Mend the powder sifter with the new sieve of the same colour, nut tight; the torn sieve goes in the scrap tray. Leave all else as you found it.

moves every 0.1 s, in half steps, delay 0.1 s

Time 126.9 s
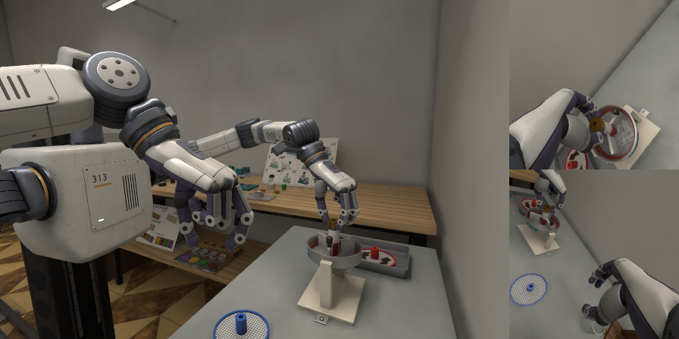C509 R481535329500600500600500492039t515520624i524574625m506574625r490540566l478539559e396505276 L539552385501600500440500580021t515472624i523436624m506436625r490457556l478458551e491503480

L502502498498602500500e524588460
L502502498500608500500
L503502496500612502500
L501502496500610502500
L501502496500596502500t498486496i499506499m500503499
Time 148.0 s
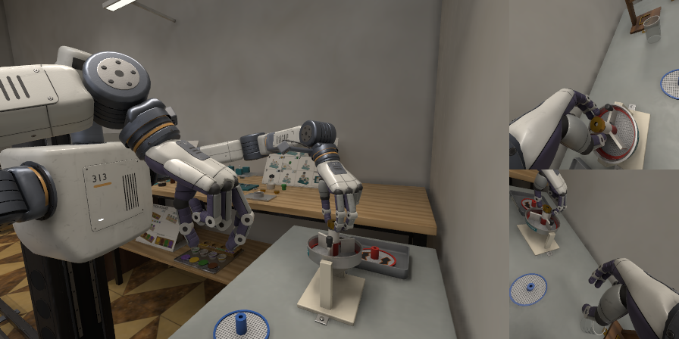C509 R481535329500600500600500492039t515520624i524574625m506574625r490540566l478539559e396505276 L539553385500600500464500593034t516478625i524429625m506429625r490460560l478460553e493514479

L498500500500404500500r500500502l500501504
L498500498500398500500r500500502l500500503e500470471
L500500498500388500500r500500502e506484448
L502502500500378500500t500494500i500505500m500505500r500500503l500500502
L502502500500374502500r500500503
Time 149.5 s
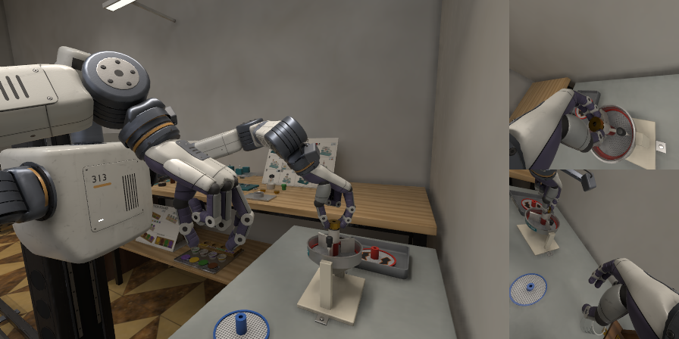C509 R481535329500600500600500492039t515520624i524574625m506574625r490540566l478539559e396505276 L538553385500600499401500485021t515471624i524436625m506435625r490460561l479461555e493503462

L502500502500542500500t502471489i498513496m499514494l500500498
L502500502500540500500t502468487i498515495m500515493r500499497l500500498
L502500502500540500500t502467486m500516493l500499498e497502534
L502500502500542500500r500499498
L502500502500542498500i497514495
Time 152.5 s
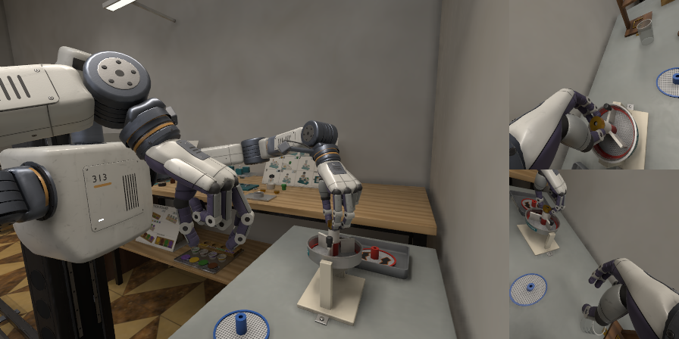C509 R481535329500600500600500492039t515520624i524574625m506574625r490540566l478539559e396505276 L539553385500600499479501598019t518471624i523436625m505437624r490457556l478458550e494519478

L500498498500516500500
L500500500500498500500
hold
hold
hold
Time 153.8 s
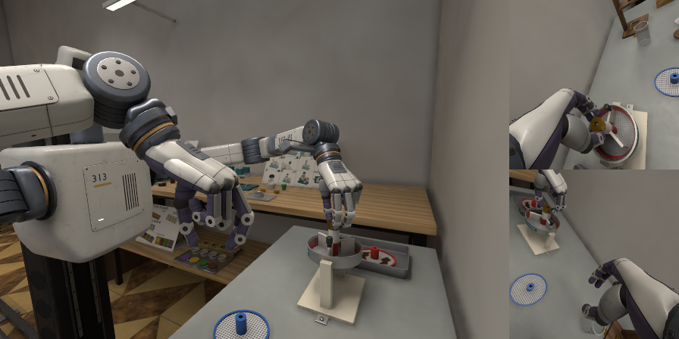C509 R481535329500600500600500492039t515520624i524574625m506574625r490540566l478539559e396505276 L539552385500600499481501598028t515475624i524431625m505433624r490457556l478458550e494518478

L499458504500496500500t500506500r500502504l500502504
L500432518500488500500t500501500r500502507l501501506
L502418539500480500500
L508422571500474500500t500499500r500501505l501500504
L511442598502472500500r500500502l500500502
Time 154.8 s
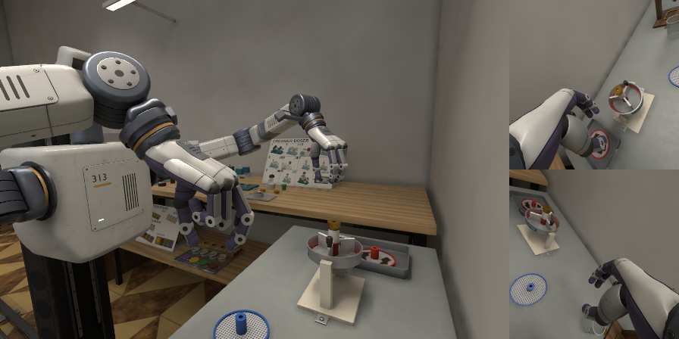C509 R481535329500600500600500492039t515520624i524574625m506574625r490540566l478539559e396505276 L542532418501600499450501587042t515482624i524425625m506425625r490460566l478461559e485510499

L512492606502476500500e462504560
L510490585500480500500
L507490558500486502500
L504492531
L502496511502498500500
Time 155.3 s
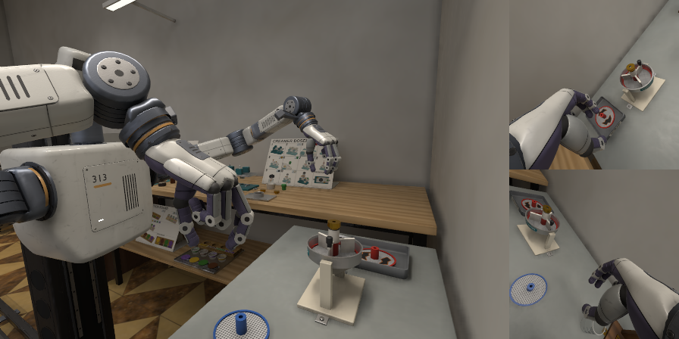C509 R481535329500600500600500492039t515520624i524574625m506574625r490540566l478539559e396505276 L544530439500600499436501577042t515482624i524425625m506425625r490460566l478461559e477512513

hold
hold
hold
hold
hold
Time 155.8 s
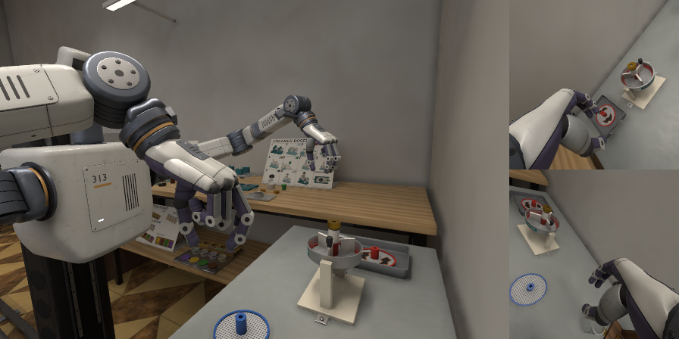C509 R481535329500600500600500492039t515520624i524574625m506574625r490540566l478539559e396505276 L544530439500600500436500577042t515482624i524425625m506425625r490460566l478461559e477512513

hold
hold
hold
hold
hold
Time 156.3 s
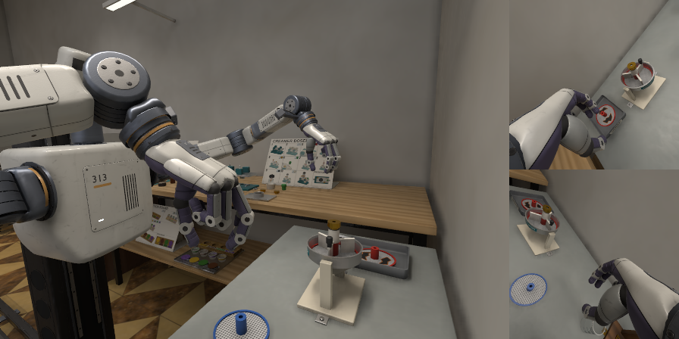C509 R481535329500600500600500492039t515520624i524574625m506574625r490540566l478539559e396505276 L544530439500600500436500577042t515482624i524425625m506425625r490460566l478461559e477512513

done
